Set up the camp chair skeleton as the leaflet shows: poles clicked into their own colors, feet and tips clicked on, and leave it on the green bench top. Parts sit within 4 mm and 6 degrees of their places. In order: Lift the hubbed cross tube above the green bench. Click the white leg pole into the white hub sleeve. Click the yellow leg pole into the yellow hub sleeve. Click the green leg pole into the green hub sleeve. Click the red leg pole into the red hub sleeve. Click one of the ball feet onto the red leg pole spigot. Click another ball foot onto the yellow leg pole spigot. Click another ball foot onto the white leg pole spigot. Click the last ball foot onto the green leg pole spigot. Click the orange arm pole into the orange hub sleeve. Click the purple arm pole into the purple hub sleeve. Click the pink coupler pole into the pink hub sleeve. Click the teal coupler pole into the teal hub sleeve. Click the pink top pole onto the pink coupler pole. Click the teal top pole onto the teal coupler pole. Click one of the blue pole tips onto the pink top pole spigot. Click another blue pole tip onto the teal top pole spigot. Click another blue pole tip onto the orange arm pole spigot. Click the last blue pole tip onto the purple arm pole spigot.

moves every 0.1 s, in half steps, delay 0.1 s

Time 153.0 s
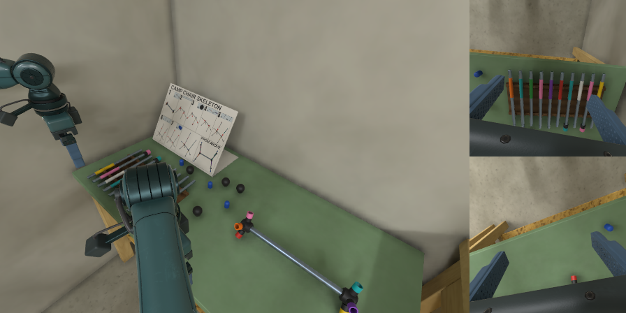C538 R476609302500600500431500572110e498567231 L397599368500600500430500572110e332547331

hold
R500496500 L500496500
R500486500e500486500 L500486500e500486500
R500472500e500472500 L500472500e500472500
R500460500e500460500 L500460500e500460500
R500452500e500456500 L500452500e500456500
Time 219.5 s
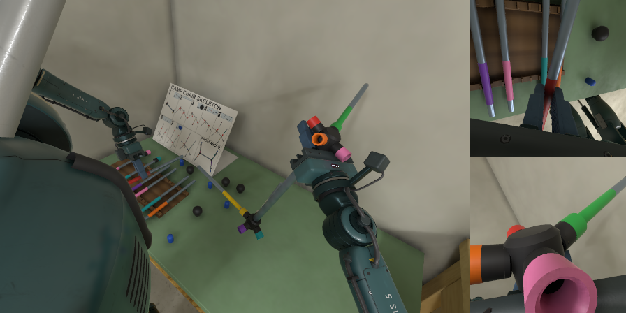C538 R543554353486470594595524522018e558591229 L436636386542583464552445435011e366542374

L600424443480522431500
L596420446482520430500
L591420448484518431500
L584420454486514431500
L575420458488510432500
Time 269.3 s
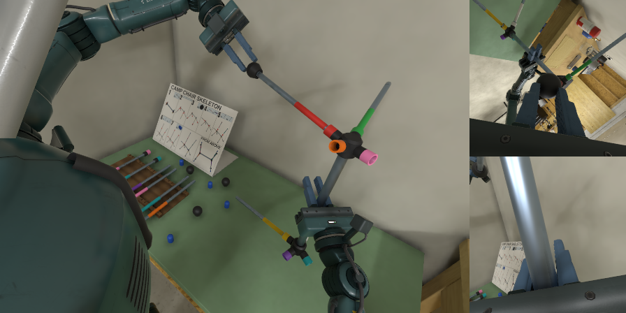C538 R554588347491476597600500509018e537612222 L511537385563557448566425498022e409530389

L509522480511508492500
L509520480507508494500
L509520480505506498500
L509520480502506501507
hold
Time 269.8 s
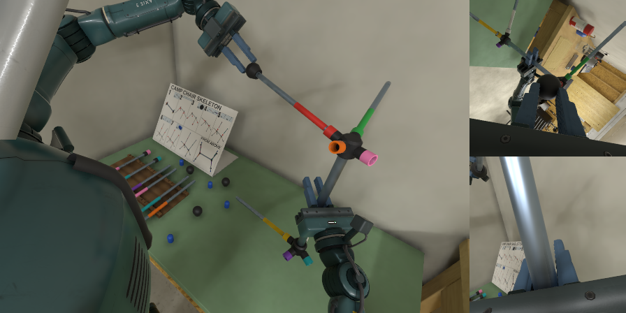C538 R554588346491475597600500509018e537612222 L511538385566555450560421492023e407531389

hold
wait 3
L510516485
L505512489
L499504497
L493494506
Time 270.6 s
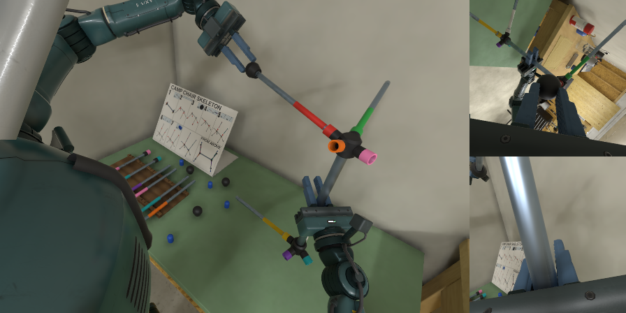C538 R553587347491476597600500509018e538611222 L510537385565556449561421492023e407531389

L488486512
L486482515
L489484515
L490486511
L488486512
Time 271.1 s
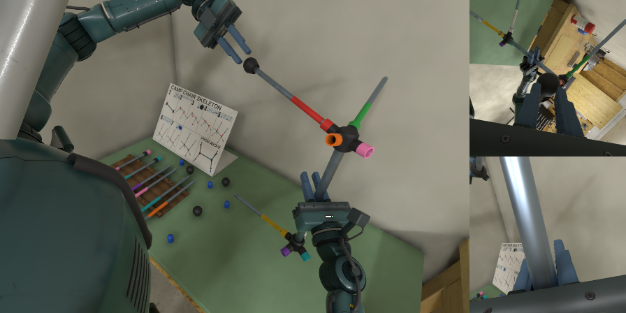C538 R552585348492476597600500509018e539611223 L507533389564556448562422491020e407530389

L482484514501500498538
L474488521503498495500
L473496529503496488500
L479530534507494470500
L490566535511490454500
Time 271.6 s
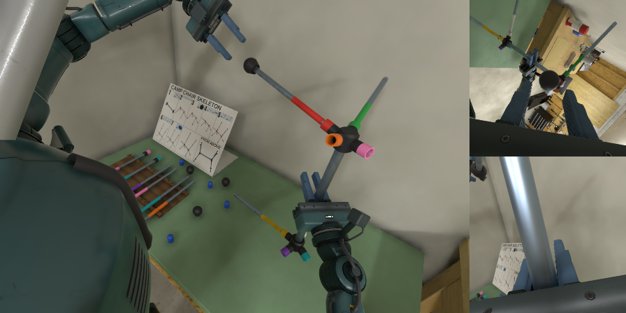C538 R552585348492476597600500509018e539611223 L502533395571550451553416490051e401534389

L494594535515486445500
L496604536517480446500
R500492504502492501500 L493608539521474457500
R500484509503484499500 L489606541523466471500
R501472516501472498500 L484610543525460481500
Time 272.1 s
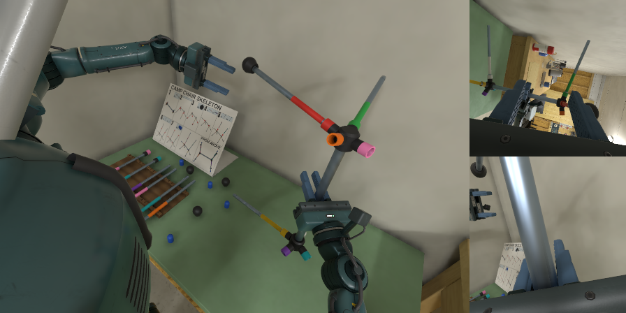C538 R552584349486475596599500515018e540610225 L500560405594522474517403481058e382550384

R500462522501464498500 L481612544527456486500
R501454525501462498500 L475616543528456498500
R497456525501464498500 L470614539526460510500
R495466520501472498500 L470596530523468517500
R498480513503484499500 L474576523517476519500
